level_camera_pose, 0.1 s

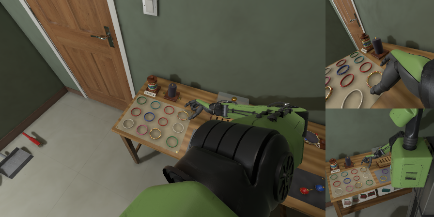R 152 690 487, -72 69 -12, -16 0 99, 52, tips 15 1 125, 15 92 126, 6 44 75, -10 40 66. Base. Head -46 54. Camera 736, 0 80 59, 100 0 0
R538672372428569488484500599052t500500500i500500500m500500500r500500500 B500500500 E500500

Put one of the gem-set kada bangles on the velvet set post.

R534678371429570495493500600052
